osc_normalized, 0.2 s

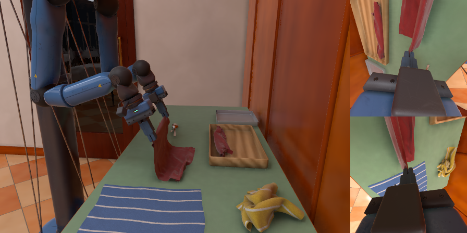R 386 -250 150, 44 0 -90, 90 0 44, 2. L 387 14 151, 44 0 -90, -90 0 -44, 2. Base. Camera 568 -1043 468, -12 95 -29, 99 13 -1

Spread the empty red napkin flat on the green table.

[-0.126, 0.000, -0.139, -0.002, 0.035, 0.001, 1.00, -0.125, -0.005, -0.137, 0.003, 0.045, -0.001, 0.97, 0.000, 0.000, 0.000]
